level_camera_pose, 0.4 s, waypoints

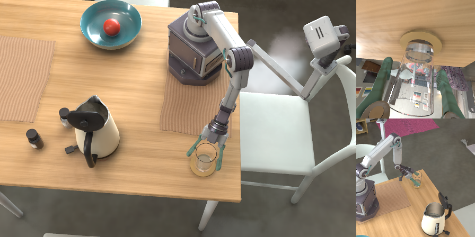R 156 1290 534, -32 71 -63, 89 -1 -46, 100. Camera 1351, 4 88 48, 100 -5 0
R539823384468571437589499454100

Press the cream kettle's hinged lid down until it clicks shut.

R539821384468571437589499454100
